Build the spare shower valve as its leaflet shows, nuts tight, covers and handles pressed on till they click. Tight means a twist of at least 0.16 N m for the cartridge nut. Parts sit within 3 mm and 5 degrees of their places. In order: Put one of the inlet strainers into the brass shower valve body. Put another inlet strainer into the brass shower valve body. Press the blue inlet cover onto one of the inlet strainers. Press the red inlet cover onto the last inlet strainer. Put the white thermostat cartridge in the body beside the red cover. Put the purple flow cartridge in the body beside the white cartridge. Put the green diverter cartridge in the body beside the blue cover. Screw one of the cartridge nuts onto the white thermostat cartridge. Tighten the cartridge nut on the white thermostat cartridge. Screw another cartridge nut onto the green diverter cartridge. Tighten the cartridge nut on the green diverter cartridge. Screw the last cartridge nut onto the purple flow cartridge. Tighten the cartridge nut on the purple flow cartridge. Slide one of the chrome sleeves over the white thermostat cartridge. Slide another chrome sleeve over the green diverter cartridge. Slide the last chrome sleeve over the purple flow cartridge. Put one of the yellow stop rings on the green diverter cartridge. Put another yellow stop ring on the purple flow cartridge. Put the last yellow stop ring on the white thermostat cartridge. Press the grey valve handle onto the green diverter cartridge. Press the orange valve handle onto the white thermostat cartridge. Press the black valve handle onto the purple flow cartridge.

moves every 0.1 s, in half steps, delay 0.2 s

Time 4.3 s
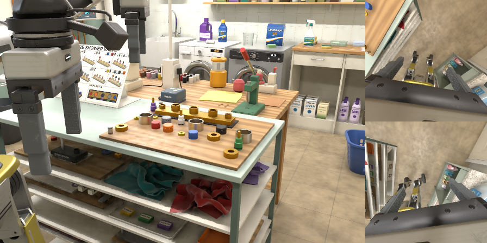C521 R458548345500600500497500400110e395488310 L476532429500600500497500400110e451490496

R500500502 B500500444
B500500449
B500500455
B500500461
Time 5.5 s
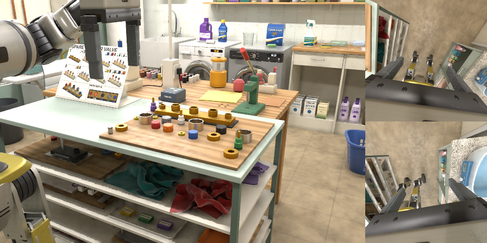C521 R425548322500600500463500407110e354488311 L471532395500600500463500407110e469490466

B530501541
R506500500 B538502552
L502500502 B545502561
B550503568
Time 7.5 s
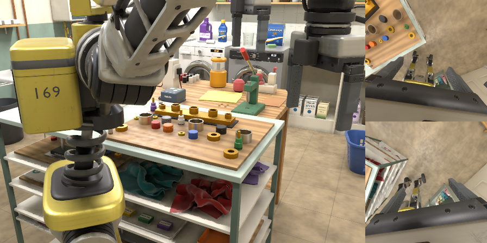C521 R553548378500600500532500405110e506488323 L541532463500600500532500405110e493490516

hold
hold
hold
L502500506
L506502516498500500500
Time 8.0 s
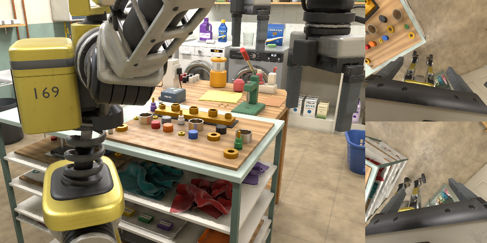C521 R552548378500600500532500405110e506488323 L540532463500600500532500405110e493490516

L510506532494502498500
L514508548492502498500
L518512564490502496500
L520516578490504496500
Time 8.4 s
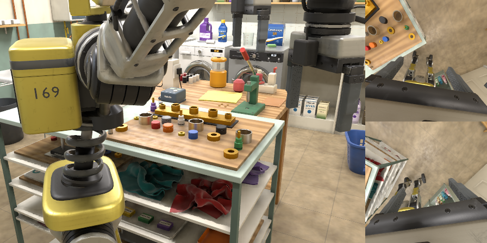C521 R553548378500600500532500405110e506488323 L542533466501600498532498405110e493491519

L519524594490504494500
L513532608490502494500e464552566
L505540622492500494500e454558568
L497548634494500494500e444558566
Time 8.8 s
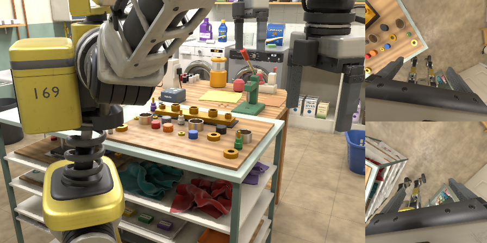C521 R553548378500600500532500405110e506488323 L546536482504599490529490405110e488498530

L487556642496500494500e432560564
L471562646498500494500
L455568648500498496500
L441572648504496498500
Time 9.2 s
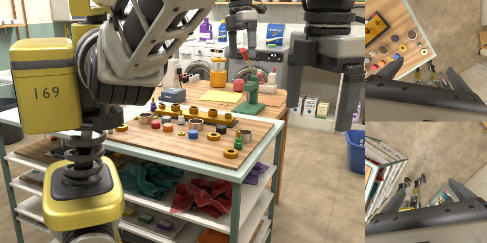C521 R553548378500600500532500405110e506488323 L545546510508599485528483406110e476511545

L427572642506496500500
L413570634508498502500
L403564625510498504500
L397558613510498506500
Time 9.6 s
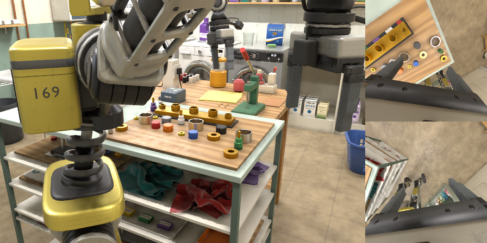C521 R553548378500600500532500405110e506488323 L536560538510598486529484406110e457521554

L397550599510498508500
L400542583510498508500
L408534569510498508500
L420526554508500508500
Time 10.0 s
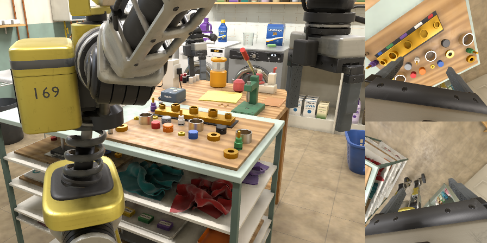C521 R552548378500600500532500405110e506488323 L512574567507600493531491405110e438527557

L436518540506500508500
L454512526
L472506514502500504500
L490502506502500502500
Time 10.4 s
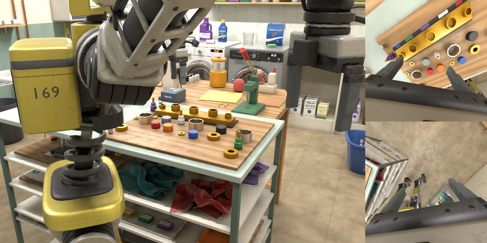C521 R552548378500600500532500405110e506488323 L495580579501600499532498405110e426529555

hold
hold
hold
L492498518500496498460
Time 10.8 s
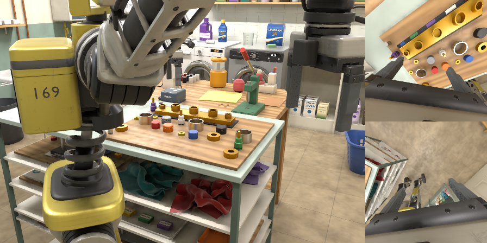C521 R553548378500600500532500405110e506488323 L491581581500600500532500405110e424529555

L484498538502494496460
L474504562504490492460
L468508578504488488466
L462516588506484488500
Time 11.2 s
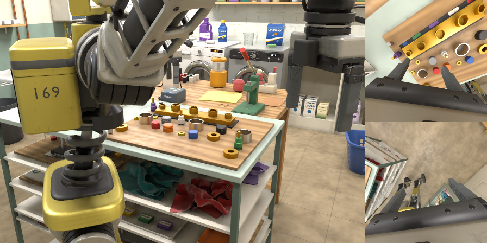C521 R553548378500600500532500405110e506488323 L490581585501600501534500406070e423529555

L463524590506484486500
L466536588508482486500
L468550584510482486500
L474564570510484488500
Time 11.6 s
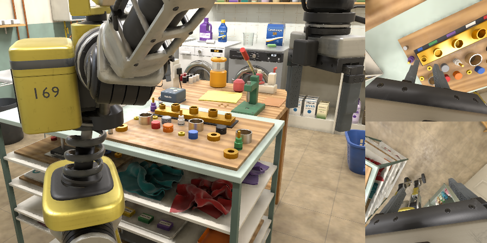C521 R552548378500600500532500405110e506488323 L483584603510599504544499410036e422530554

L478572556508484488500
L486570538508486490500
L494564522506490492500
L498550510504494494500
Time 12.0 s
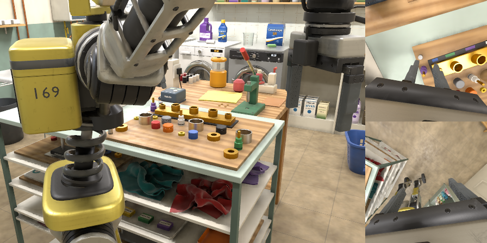C521 R552548378500600500532500405110e506488323 L477597618518598512555500416036e424531555

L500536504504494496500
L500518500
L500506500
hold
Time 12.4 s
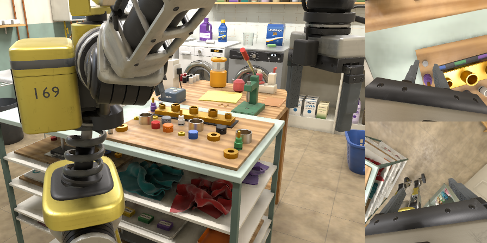C521 R553548378500600500532500405110e506488323 L476608621522596516560500420036e426533555

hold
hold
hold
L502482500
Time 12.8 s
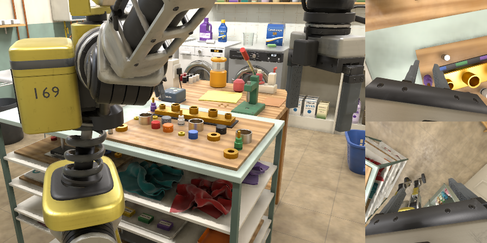C521 R553548378500600500532500405110e506488323 L476608621522596517560500420036e426533555

L506466498
L526472488
L548492478
L558514474
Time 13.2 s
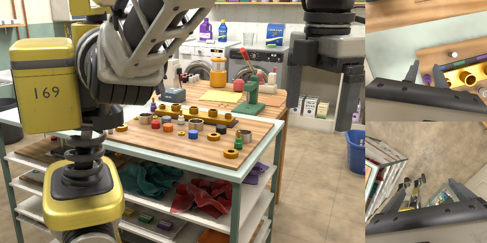C521 R553548378500600500532500405110e506488323 L476606621522596517560500420036e425532555

L554526476
L540526482
L528520488
L512510494
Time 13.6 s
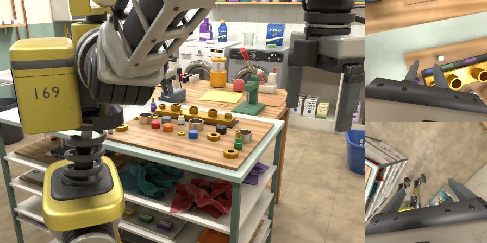C521 R553548378500600500532500405110e506488323 L487606616522596517560500420036e428533556

hold
hold
hold
hold
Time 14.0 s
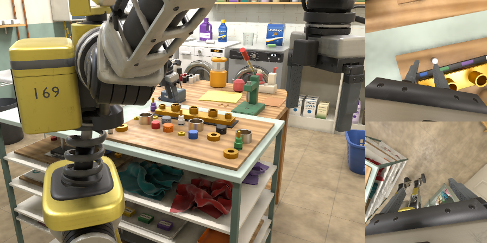C521 R553548378500600500532500405110e506488323 L491609615522596517560500420036e431534556

L516500494
L530500490
L534500488
L526500490
L514500494
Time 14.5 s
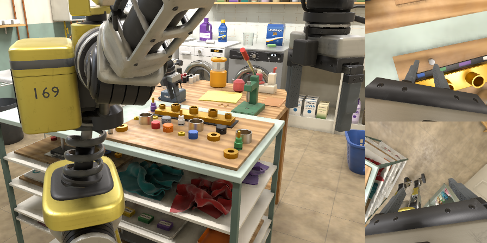C521 R552548378500600500532500405110e506488323 L493609614522596517560500420036e432534556

hold
hold
L500514500
L500528498
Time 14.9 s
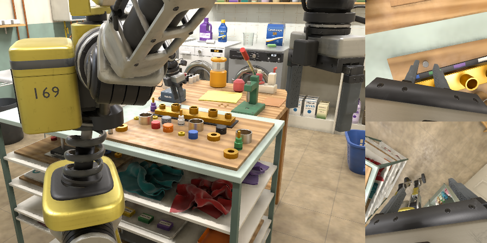C521 R553548378500600500532500405110e506488323 L497609612522596517560500420036e434535556

L500530498
L500524500
L500514500
hold
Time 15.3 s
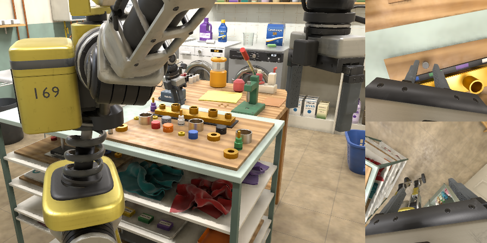C521 R553548378500600500532500405110e506488323 L497613612522596517560500420036e435536556

hold
hold
L500500502500500500464
hold
L500500500
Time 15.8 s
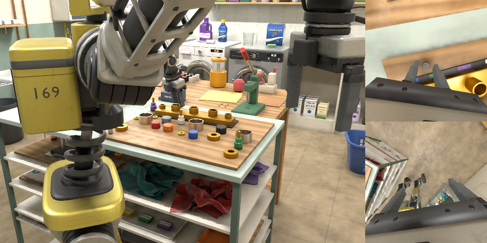C521 R553548378500600500532500405110e506488323 L497615612522596517560500420036e436536556

hold
L498490498
L498470500
L492448494
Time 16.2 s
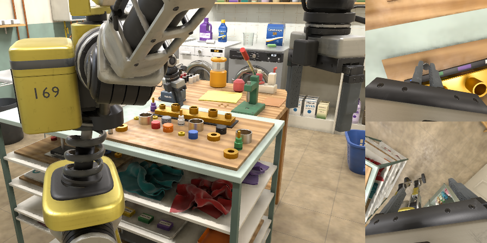C521 R553548378500600500532500405110e506488323 L497615612522596517560500420016e436536556

L478428484
L460428470
L442444458
L436472452
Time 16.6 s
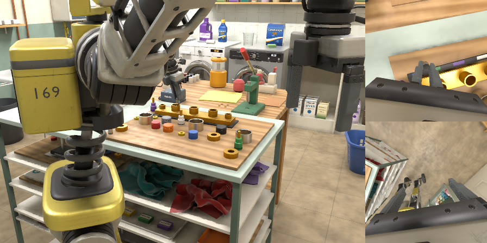C521 R553548378500600500532500405110e506488323 L495605610522596517560500420016e430533556

L442498456
L458518468
L474526482
L488522492
